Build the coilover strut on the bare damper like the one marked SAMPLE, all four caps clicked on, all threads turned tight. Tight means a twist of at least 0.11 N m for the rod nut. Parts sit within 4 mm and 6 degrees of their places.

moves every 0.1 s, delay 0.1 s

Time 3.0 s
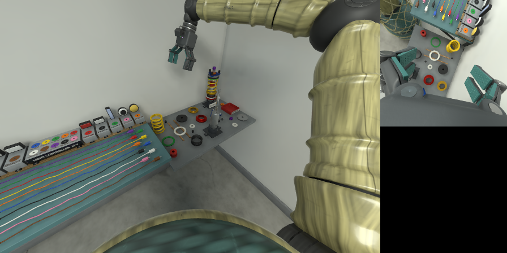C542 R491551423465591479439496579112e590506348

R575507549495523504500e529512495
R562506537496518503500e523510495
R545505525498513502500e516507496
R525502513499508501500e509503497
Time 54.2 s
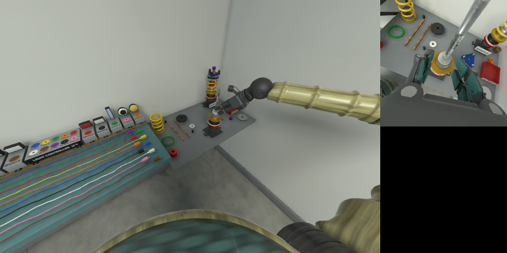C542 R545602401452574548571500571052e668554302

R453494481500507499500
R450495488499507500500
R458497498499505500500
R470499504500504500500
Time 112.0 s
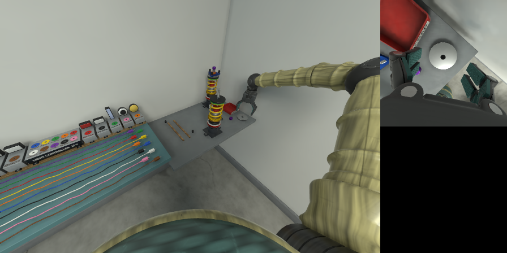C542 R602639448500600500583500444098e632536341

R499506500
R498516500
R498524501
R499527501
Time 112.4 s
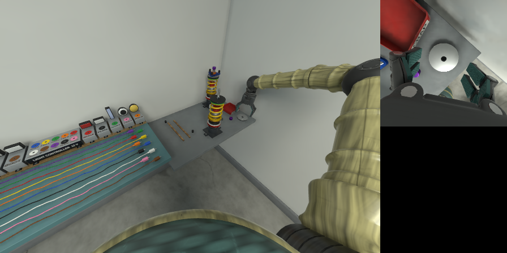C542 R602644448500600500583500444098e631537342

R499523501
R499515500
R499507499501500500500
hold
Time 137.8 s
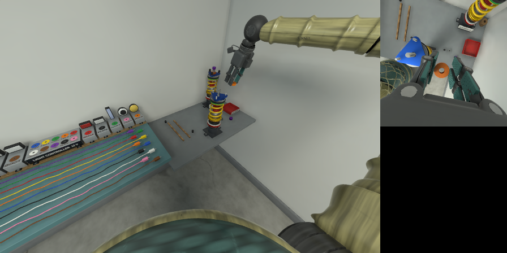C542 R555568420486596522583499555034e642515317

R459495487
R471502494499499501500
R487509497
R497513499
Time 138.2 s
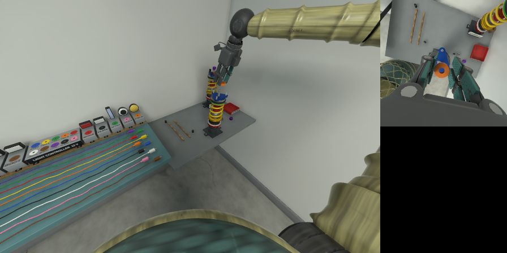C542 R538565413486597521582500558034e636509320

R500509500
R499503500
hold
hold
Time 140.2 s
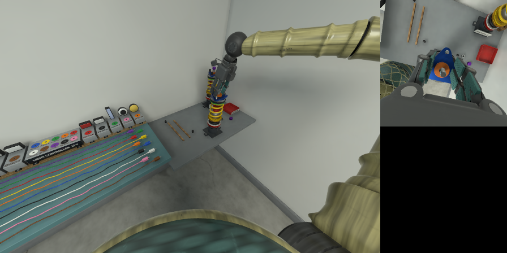C542 R537580412485597521582501558045e636513322

R494472513500492499500
R490484525498486498500
R488499538497478497500
R489513543497474496500
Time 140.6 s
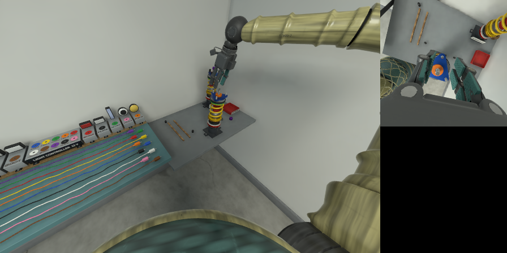C542 R535570418484597518574500567045e631511326

R496524540498472496500
R503526530499475497500
R507522520499482498500
R507517512500488498500
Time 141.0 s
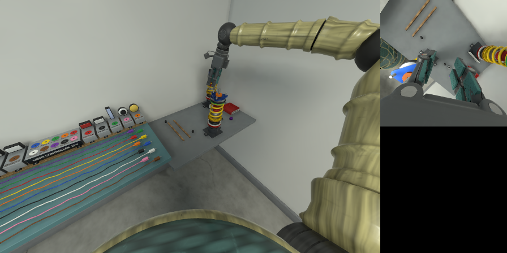C542 R533578435484598507542500591045e621517339

R506514508500491498500
R508518507500488498500
R513528510500482497500
R520539511500477496500
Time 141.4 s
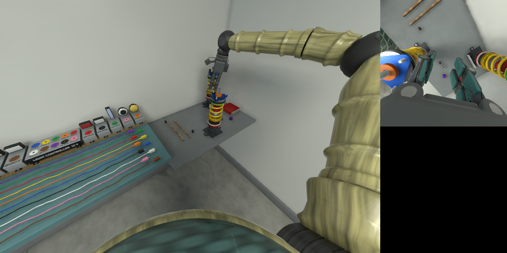C542 R537586440485599503524500597045e619523344

R525547508500472495500
R528550504500470494500
R529551501501469494500
R528550499502469495500
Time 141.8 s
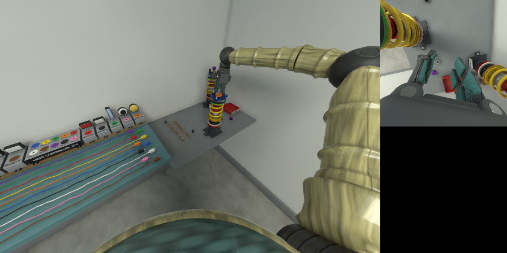C542 R547605443492600498483500599045e621533347

R528548498502471496500
R522542498502477496500
R514536499501484497500
R507528500501491499500
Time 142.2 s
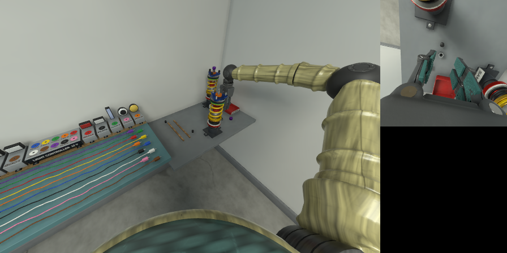C542 R558625443498600499447500585045e626542347

R502521499
R500512499
hold
hold
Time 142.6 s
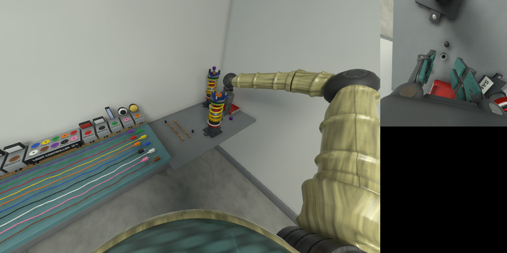C542 R561636443499600500438500578045e627547348

hold
hold
R499511500500500499490
R499521499
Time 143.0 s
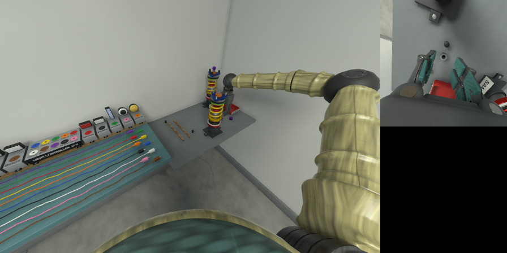C542 R561637443499600500438500578045e627547348

R500526499
R500524499
R500518499
R500511500
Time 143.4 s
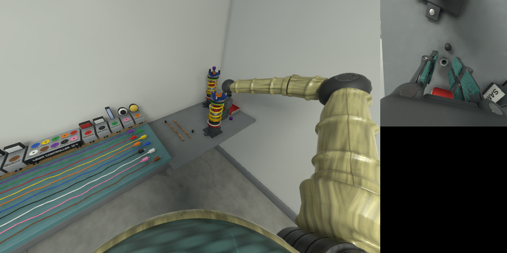C542 R561647442500600500438500578035e626550350

hold
hold
R499499500
hold
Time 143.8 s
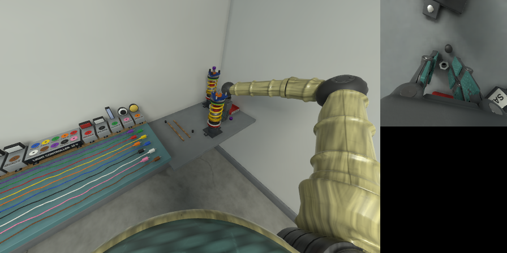C542 R561650443500600500438500578035e626552350

R499500499500501500472
R500500499
hold
hold
R499497500
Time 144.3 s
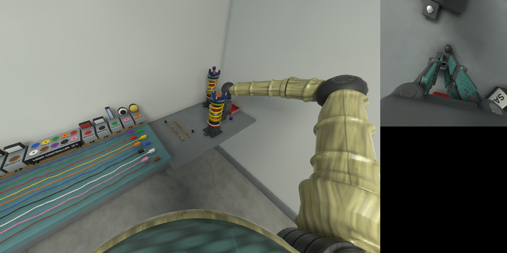C542 R561650442500600500438500579015e626552350

R499486500500499500500
R500472500500498500500
R500457499500494500500
R499448499500489500500
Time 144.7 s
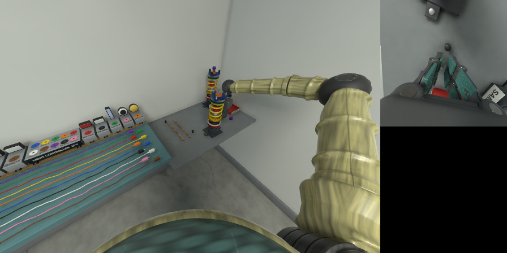C542 R561646442500600500438500578015e627549349

R499442499500484500500
R499441499499481499500
R498440498499480499500
R496440497499479500500
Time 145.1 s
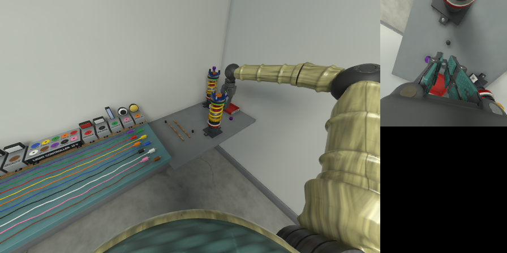C542 R561620442500600500421500562015e629541345

R494440492500478500500
R491443487500479499500
R488450484499481499500
R487459483499483500500
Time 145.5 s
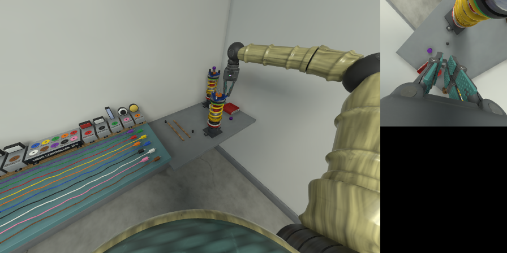C542 R559594439500600501406500533015e629532341

R489473486500488500500
R492483489500492500500
R492484488499493500500
R488480484499491500500
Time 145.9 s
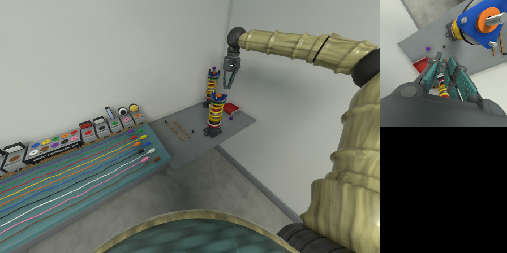C542 R555581433500600501401500515015e629528339

R482473476500486500500
R477468468500482500500
R475472464500482499500
R475481465499484499500
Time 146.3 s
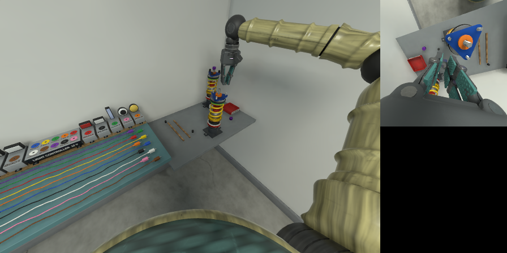C542 R547569423500600501400500493015e630523336

R480493473499488500500
R488503483499493501500
R495510492499497501500
R498513498
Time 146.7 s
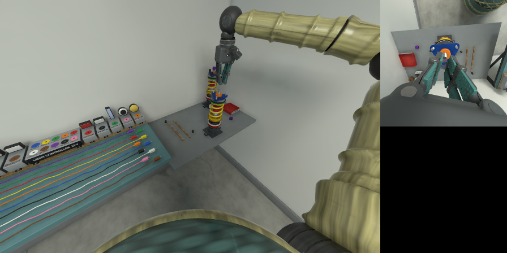C542 R539565411500600500403500474015e630521334

R499509500
hold
hold
R500501500
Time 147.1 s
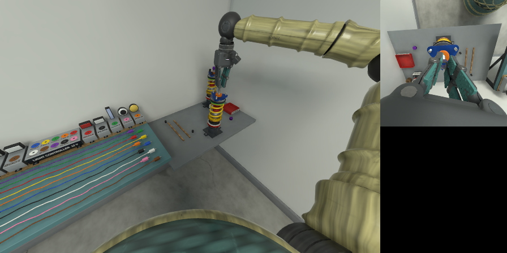C542 R539569410500600500404500474015e631522334

R500502500
R500503500
R500504499
R500505499
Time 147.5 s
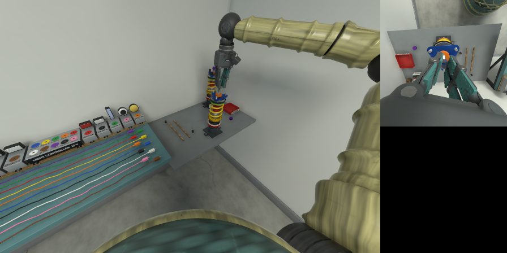C542 R539570410500600500404500474015e631523334

R500505500
R499503500
hold
hold
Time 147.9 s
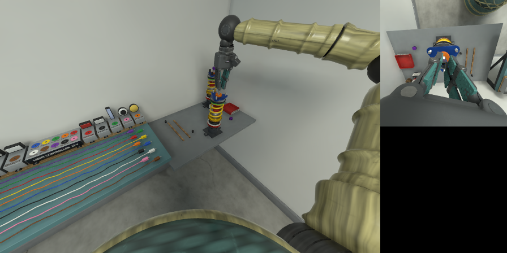C542 R539571410500600500404500474015e631523334

R500504500
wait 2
R500504501
hold
R499504502
hold
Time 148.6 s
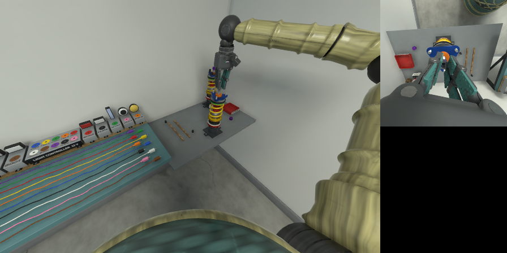C542 R539571410500600500404500474015e632523335

R498504501
R498501498
hold
R499498498
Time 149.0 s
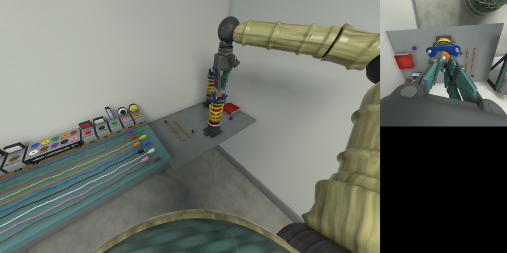C542 R539572410500600500404500474015e631523335

R500498499
hold
hold
hold
R499506499
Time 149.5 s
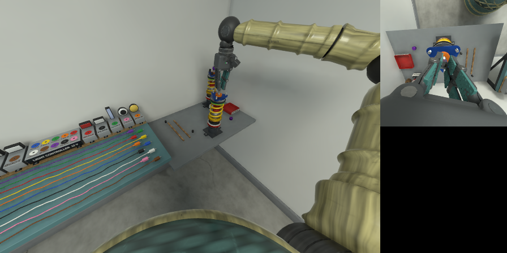C542 R539572410500600500404500474015e631523334

R499511499
R499511499
R499507499500499500500
R499503499
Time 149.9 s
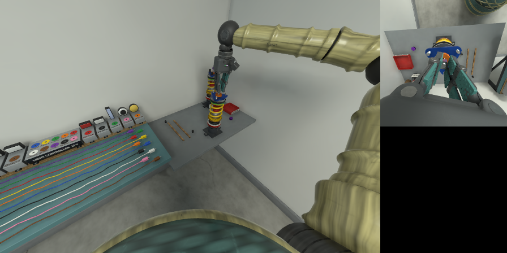C542 R539576410500600500404500474015e632525335

hold
hold
R499500499500516500500
R499500499500533500500
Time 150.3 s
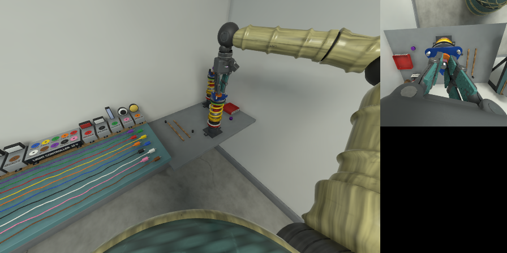C542 R539576410500600500404500473015e632525335

R499500499500543500500
R499500499500549501500
R500500499500552501500
R500500499500553501500
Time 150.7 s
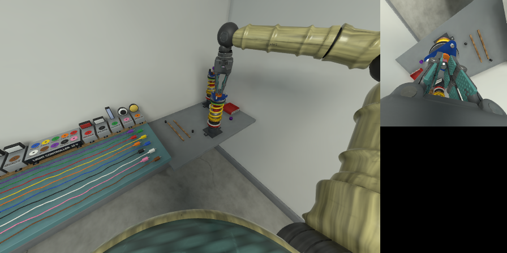C542 R539576410500600500406500533015e631521334

R500500499501554501500
R500500499501553500500e497490496
R500500499500553500500
R500500499500553501500
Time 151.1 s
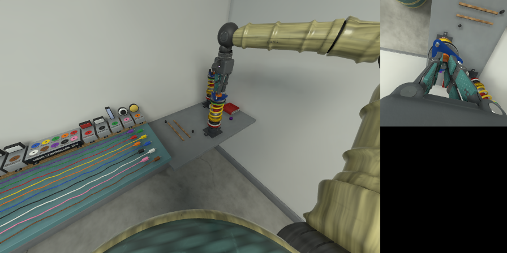C542 R539577410500600500459500591015e629516332

R500500499501553500500
R500499499500553500500
R500499499500553500500
R500499499501552500500
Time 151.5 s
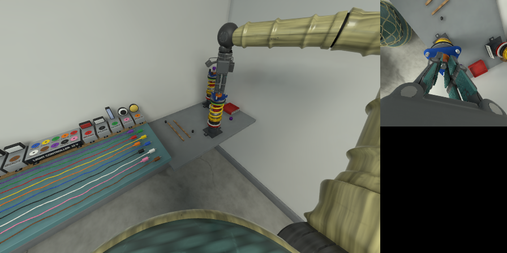C542 R539577410500600500528500596015e627510329

R500499499501552500500
R500499499501553501500
R501499499501553501500
R501499499500553500500
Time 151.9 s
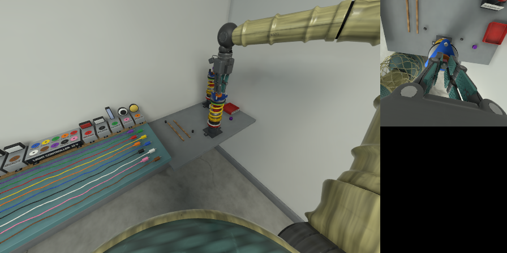C542 R539577410500600500593500537015e623502326

R501499499500553500500
R501499500500553500500e481475489
R501499500500553500500
R501498500501553500500
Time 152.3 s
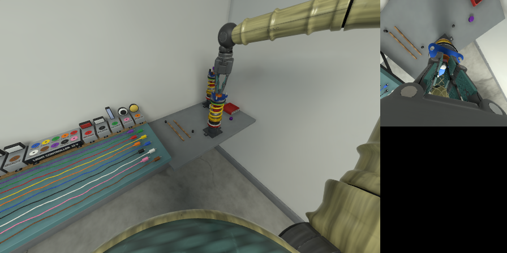C542 R539577410499600500591501458015e616493322

R501498500501553500500
R501498500500553500500
R501498500500553500500
R501498500501551499500
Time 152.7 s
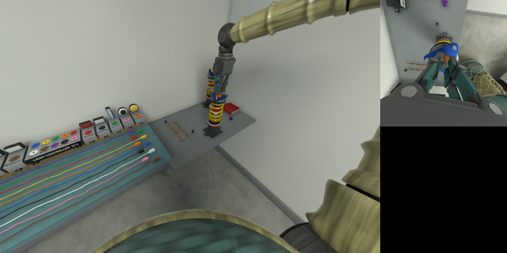C542 R539577410499600500532500405015e606483318

R501498500501546499500e484488493
R501498500500538500500
R502498500500522500500
hold
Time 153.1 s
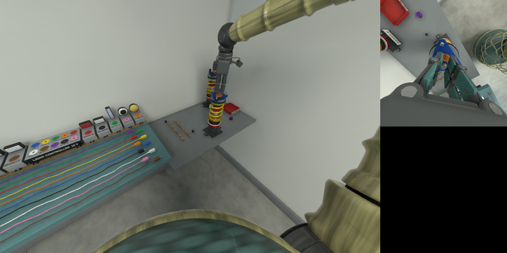C542 R539577410499600500465499406015e598477315

hold
R501498500501500499513
hold
hold
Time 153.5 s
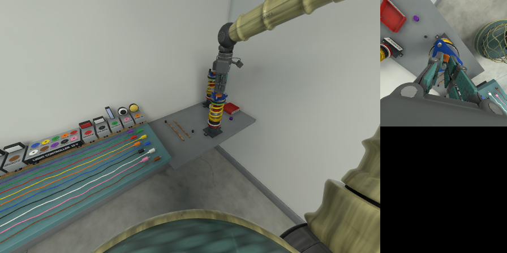C542 R539577410499600500458500409016e597476314

hold
R500500500500497500500
R499500499499483500500
R499500499499468500500
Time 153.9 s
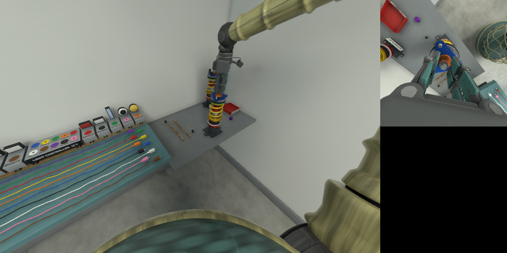C542 R539576411500600500459500409028e597476314

R501500500500456499500
R500500500500448499500
R499500500499446500500
R499500500499445500500
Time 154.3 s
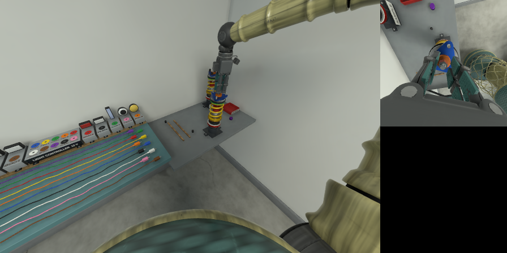C542 R539576410500600500522500402028e607484318

R500500500500445500500
R500500500500446499500
R499500500500446499500
R499501500499446500500
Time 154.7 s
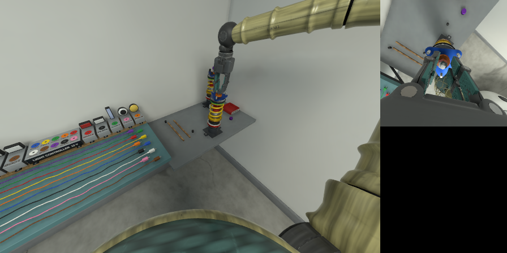C542 R539576411500600500588500452028e617495323

R499501499499446500500
R499500500500447500500
R499499500500448499500
R499500499500448499500
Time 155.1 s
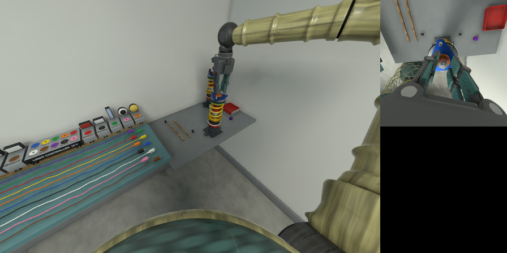C542 R539576410500600500595500532028e624504326

R499500499499448500500
R500500500499448499500
R499500500500447499500
R499500500500447500500
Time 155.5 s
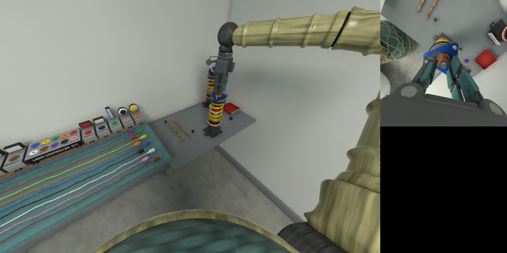C542 R539576410500600500543500590028e627511330

R499500499499448500500
R500500500499448499500
R499500500500448499500
R499500499500448500500
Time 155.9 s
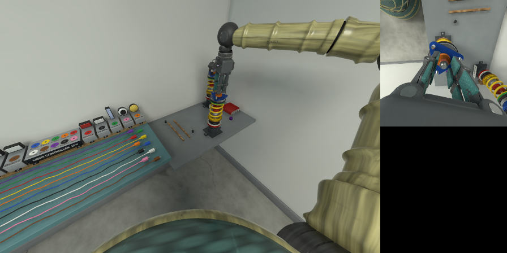C542 R539576410500600500465500594028e630517332

R499500499500448500500
R499500500500448499500
R499500500500450499500
R499499500499455499500
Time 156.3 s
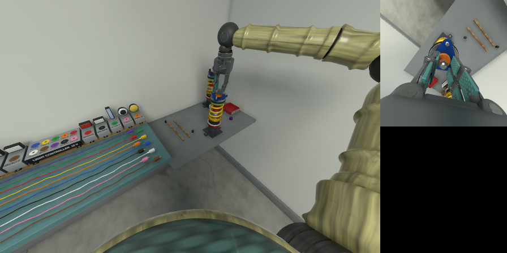C542 R539576410500600500408500540028e631523334

R500500500499466499500
R499500500500483500500
R499500499500495500500
hold
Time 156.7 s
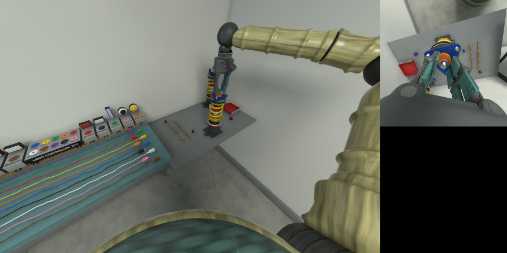C542 R539576411500600500400500492028e632525335

hold
R500500500500500500472
hold
hold
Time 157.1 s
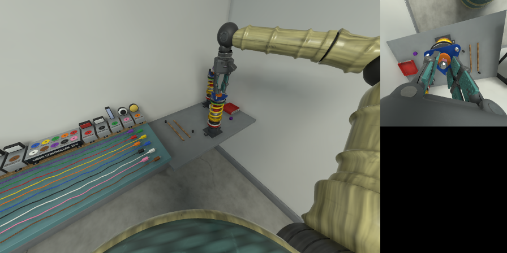C542 R539576410500600500401500490027e632525335

hold
R499499500500507500500
R499499500500522500500
R499499500501536500500e500496498
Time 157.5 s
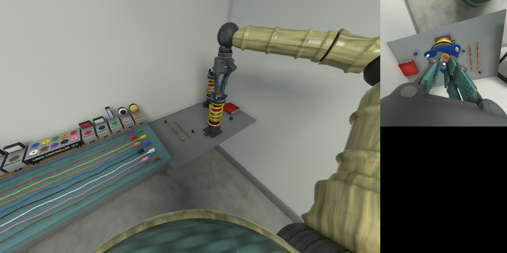C542 R539576410500600500400500491015e632525335

R499499500501545501500
R499499500501550501500
R499499500501552501500
R499499500501553501500
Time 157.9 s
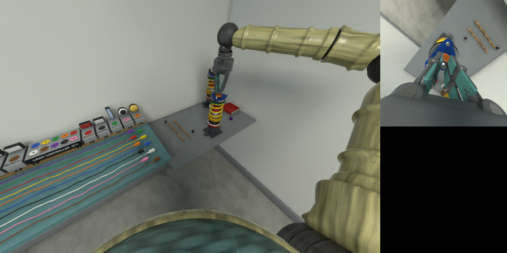C542 R539577410500600500412500547015e631522334

R499499500501552501500
R499499500501552501500
R499499500501552500500
R499499500501552500500
